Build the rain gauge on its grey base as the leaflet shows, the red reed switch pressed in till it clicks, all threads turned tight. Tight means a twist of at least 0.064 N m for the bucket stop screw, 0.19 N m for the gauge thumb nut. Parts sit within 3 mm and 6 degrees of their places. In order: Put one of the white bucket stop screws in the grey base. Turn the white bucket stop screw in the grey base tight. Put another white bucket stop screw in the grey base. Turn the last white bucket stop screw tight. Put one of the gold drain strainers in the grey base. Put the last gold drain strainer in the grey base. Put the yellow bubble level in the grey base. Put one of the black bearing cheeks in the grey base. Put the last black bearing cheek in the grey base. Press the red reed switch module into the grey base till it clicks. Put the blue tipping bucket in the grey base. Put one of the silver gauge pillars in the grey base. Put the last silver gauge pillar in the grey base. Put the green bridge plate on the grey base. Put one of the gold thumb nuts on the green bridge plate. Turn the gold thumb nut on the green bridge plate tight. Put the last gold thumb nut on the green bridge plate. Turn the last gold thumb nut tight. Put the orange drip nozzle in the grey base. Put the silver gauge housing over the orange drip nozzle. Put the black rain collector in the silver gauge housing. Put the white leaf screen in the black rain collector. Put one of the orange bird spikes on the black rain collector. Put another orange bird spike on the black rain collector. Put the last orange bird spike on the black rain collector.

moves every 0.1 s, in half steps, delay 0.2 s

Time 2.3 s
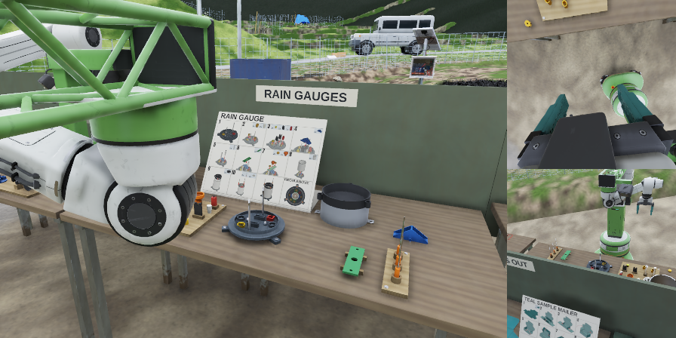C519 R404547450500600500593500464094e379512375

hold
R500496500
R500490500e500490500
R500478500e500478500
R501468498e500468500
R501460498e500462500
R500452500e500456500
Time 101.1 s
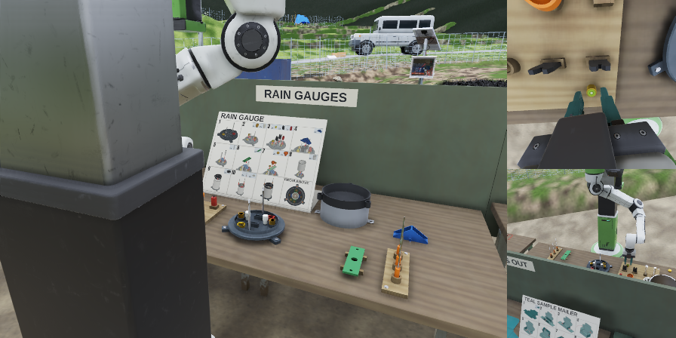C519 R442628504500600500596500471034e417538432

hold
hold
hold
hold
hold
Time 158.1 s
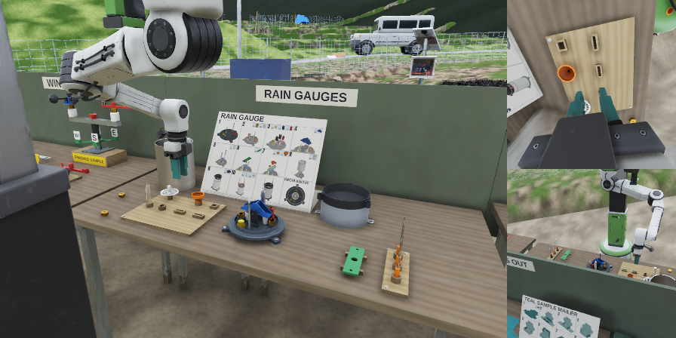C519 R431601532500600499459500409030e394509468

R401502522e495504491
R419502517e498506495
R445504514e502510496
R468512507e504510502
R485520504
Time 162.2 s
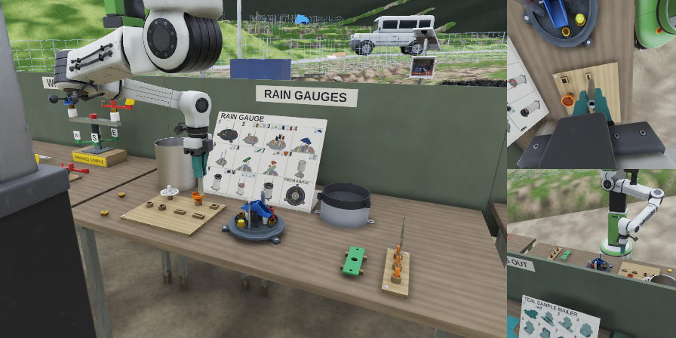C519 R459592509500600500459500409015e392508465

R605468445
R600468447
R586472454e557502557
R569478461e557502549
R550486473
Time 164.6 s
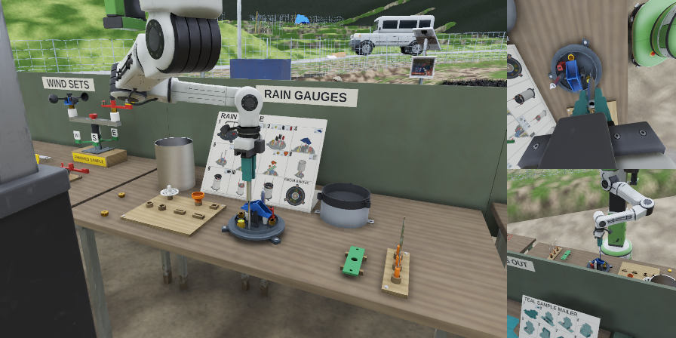C519 R496588489500600500459500409015e415516487

R500508500
R500506500
hold
hold
hold
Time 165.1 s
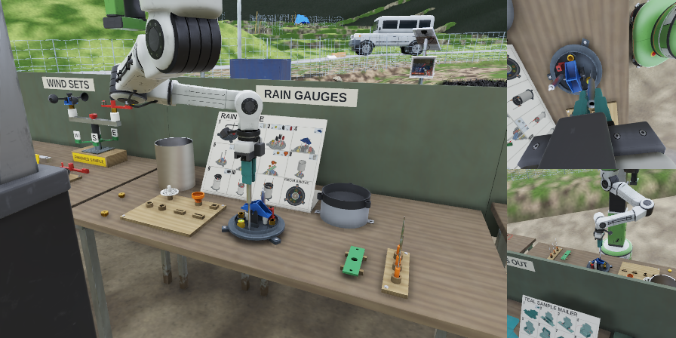C519 R496590489500600500459500409015e415517487

R501514498
R501532498
R500550500
R500560500
R500566500
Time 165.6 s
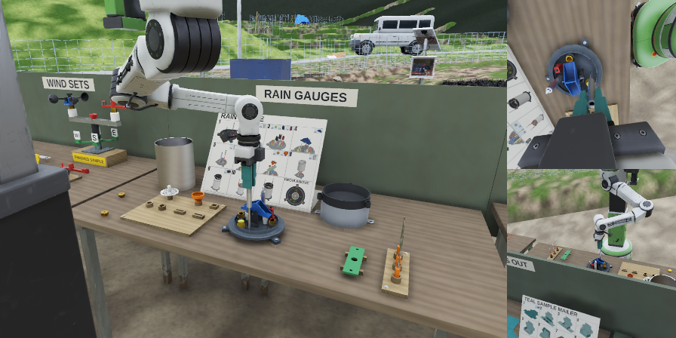C519 R496595489500600500459500409015e415519487

R500564500
R500550500
R500536500
R500526500
R500520500
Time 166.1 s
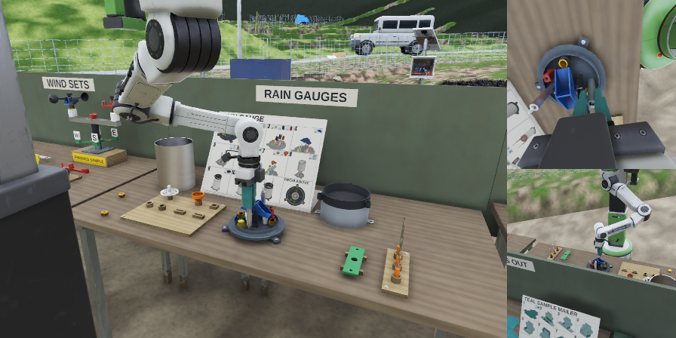C519 R496611489500600500459500409015e417528484

R500512500
hold
hold
R500500500
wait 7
R500500500500500500510
R500500500500500500508
hold
hold
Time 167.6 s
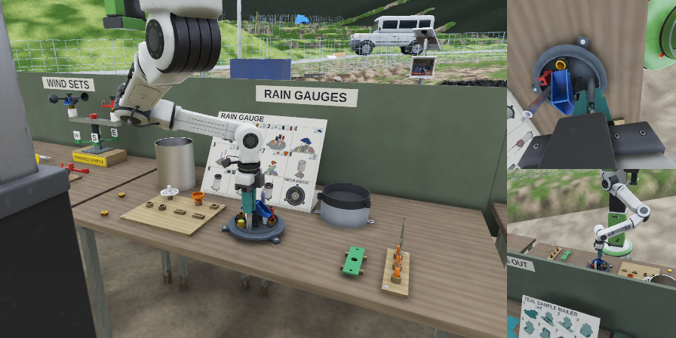C519 R496614489500600500459500409015e418530483

hold
hold
R501496498
R500484500
R500468500
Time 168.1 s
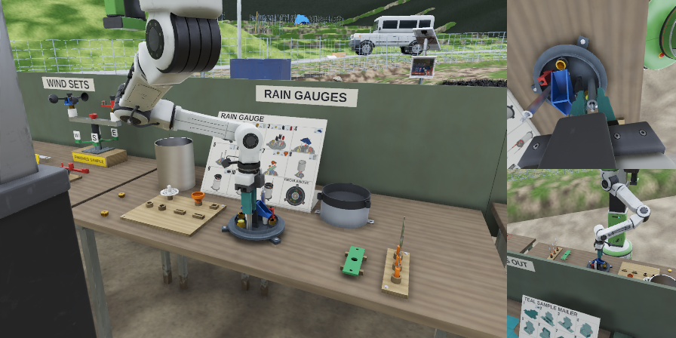C519 R496614489500600500459500409023e418530483

R500448500
R503436499500498500533
R512442492500492500500
R526458486500484500500
R544484476500472500500
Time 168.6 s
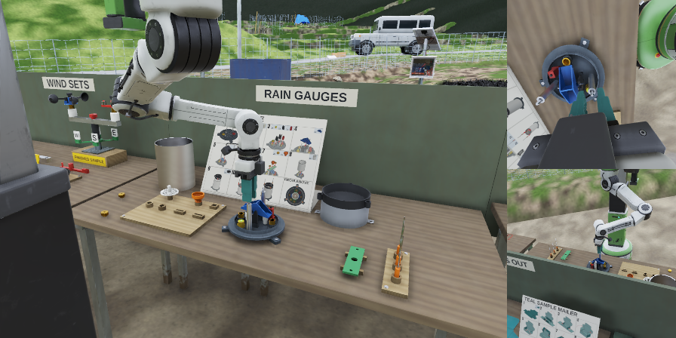C519 R497603489500600500460500408023e416525485

R562508467500462500500
R581524458500452500500
R594532454500442500500
R602536446500438500500
R605538445500436500500
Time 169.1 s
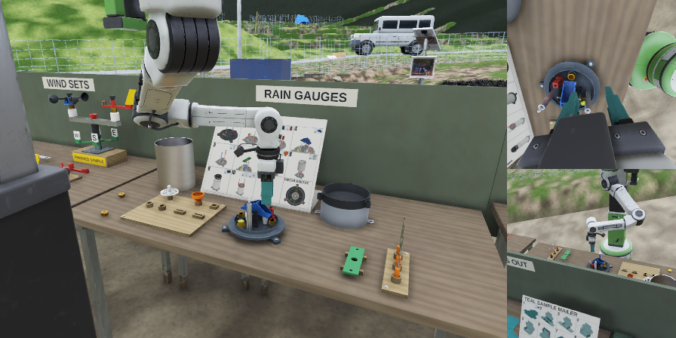C519 R513602481500600500493500400054e428534488

R605538445500434500500e609576474
R605538445500434500500e608568467
R606538443502434501500
R605538445503436499500
R601536448501438498500
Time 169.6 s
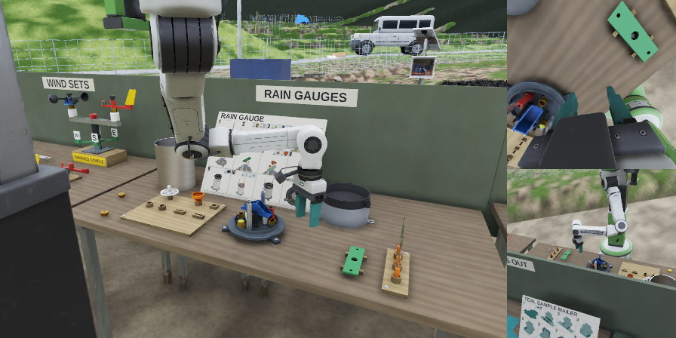C519 R541613466500600499551500414056e457555482

R593532453501442498500
R578528461501452498500e573518461
R560524471501462498500e557508473
R542522482501474498500
R524524491501486498500
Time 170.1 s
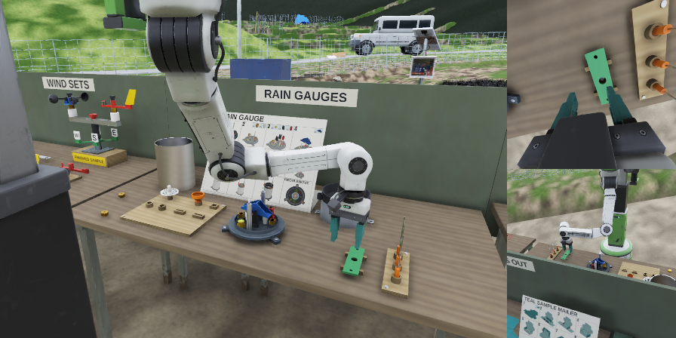C519 R565622453499600500587500450056e482567469

R510524498
R503522499
R502514501
R502506501
R500502500
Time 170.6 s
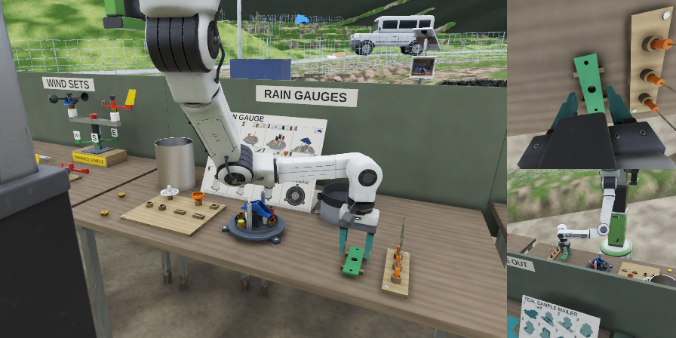C519 R570628451500600500591500459056e488568465

hold
hold
R500500500
R500510500
R499522502
R500528500
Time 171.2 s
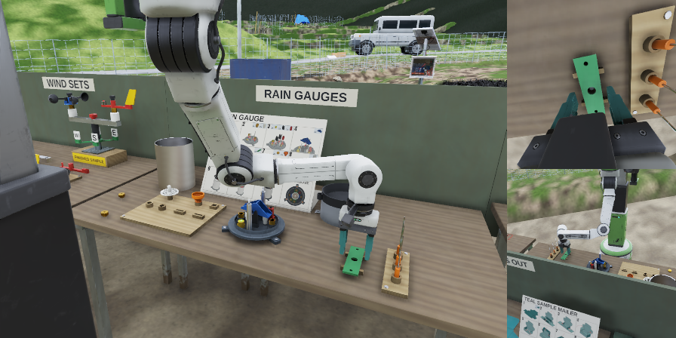C519 R570629451500600500591500459056e488568465

R500524500500500500479
R500514500
hold
hold
hold
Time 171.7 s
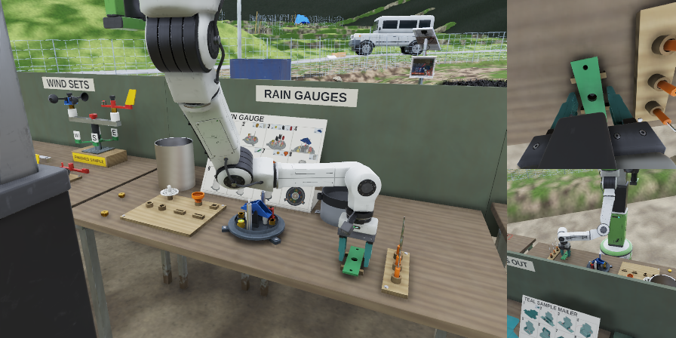C519 R570635452500600500591500459056e488569463

hold
hold
hold
R500496500500500500494
R501484498
R500472500
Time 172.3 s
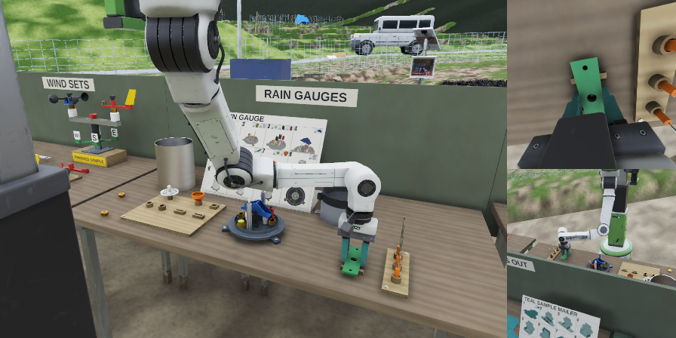C519 R570635452500600500591500459039e488569463

R493466506
R483462512e483494517
R467466524e467494520
R449470538e448498518
R432468552e430498518
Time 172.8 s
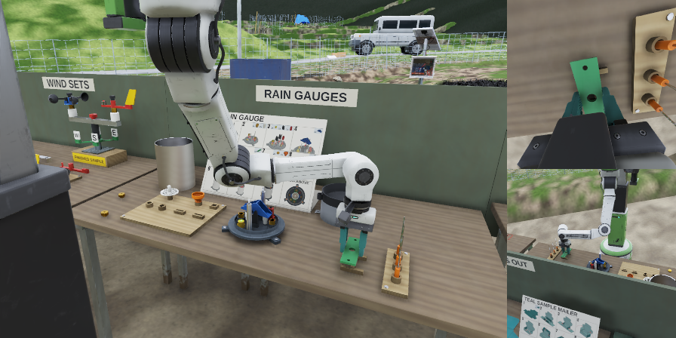C519 R567627453500600500591500458039e486569465

R418464561e418494519
R411460567e413488521
R409460568e411482520
R406460569e412476519
R406458569e413472517
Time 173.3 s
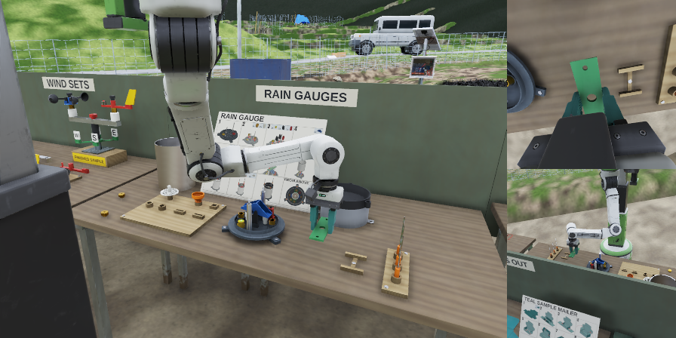C519 R547617468501600500591499459039e466567470

R406458569e414470513
R408458570e416466509
R409458568e418454515
R412460565e418440524
R422466559e429446515
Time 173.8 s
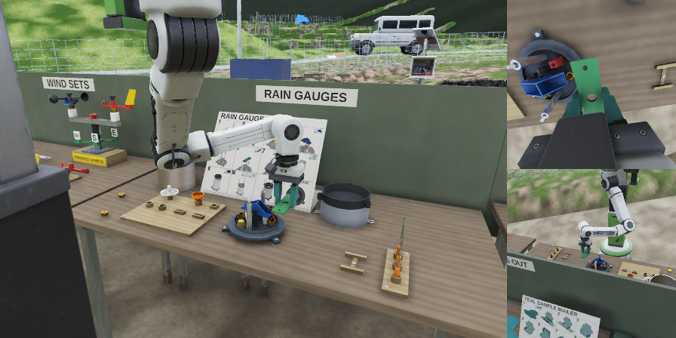C519 R522606487500600500591500459039e443560474

R435470549e446462503
R450480536e462478496
R465490528e474486494
R480506515e485496493
R490520507e494504493
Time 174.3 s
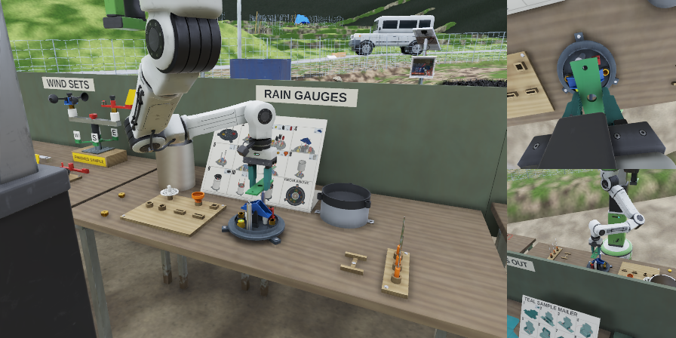C519 R504599500500600500591500459039e426548476

R497524501e499508493
R500518500
R502510501
R500504500
R501502498
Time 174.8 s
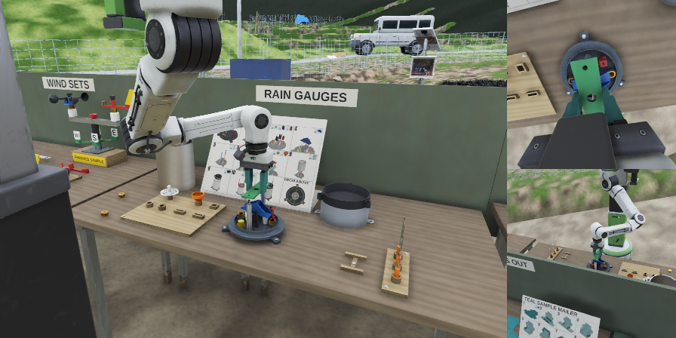C519 R502603502500600500591500459039e424549474

hold
R500500500
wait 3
R500500500
R500504500
R500508500
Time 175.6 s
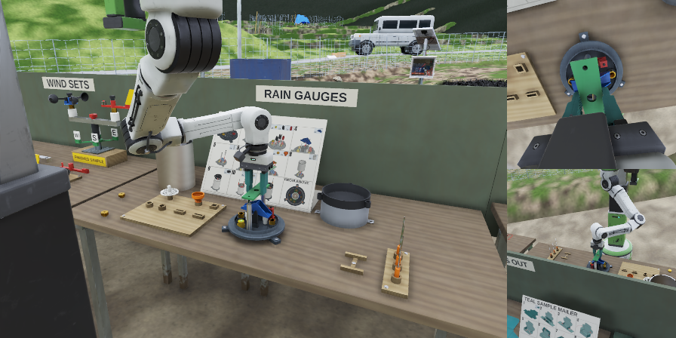C519 R502604502500600500591500459039e424549474

R500510500
R501510498
R501510498
R500508500
R500508500
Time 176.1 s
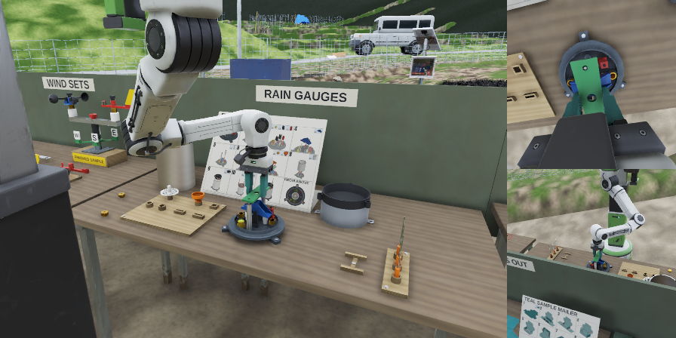C519 R502606501500600500591500459039e424550473

R500508500
R500508500
R500508500
hold
hold
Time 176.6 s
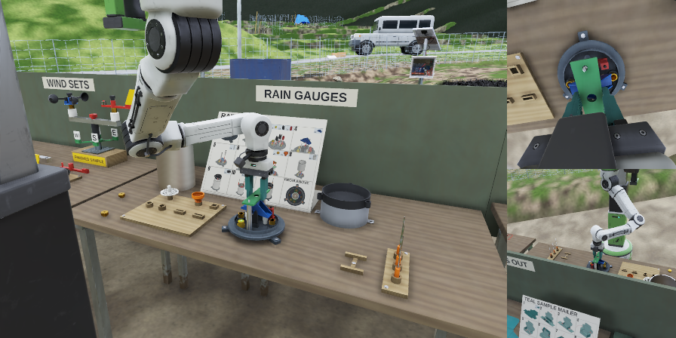C519 R502609502500600500591500459039e425551473

R500500500
hold
hold
hold
R500500500500500500510
R500500500500500500508
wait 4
R500494500
R500480500
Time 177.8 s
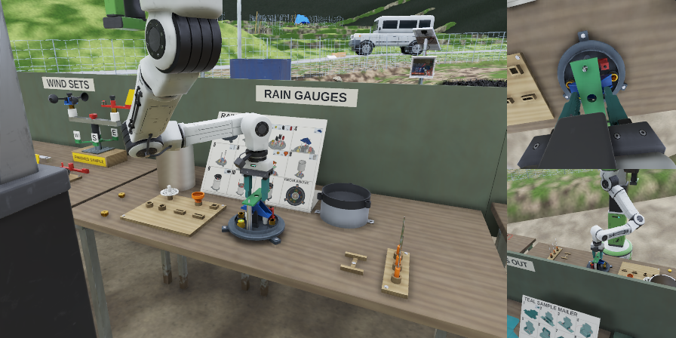C519 R502609502500600500591500459047e425551472

R500470500
R500466500
R500472500
R501484498
hold
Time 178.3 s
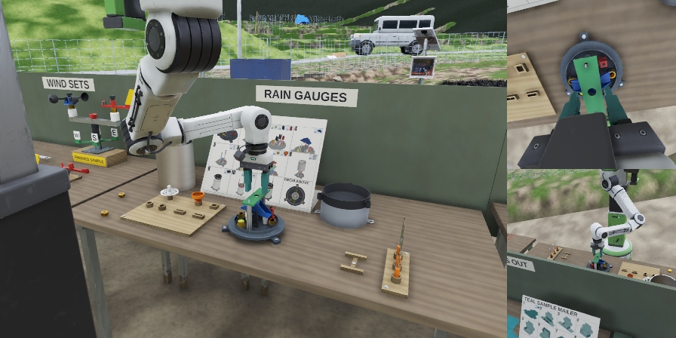C519 R502603502500600500591500459047e424549474

hold
hold
B500502500
R500500500 B502509500
B505520500
B507532500
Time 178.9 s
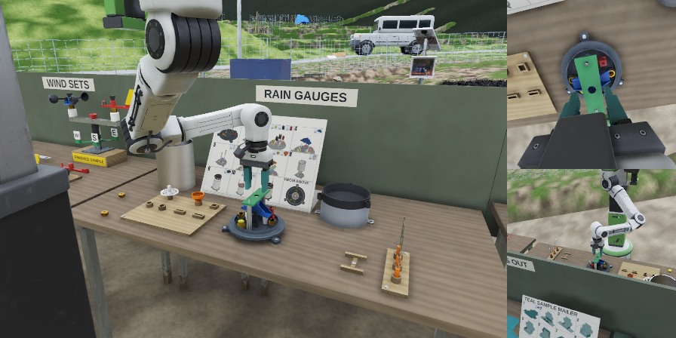C519 R502601502500600500591500459047e424549474

B509542500
B510549499
B511554499
B512557500
B512557500
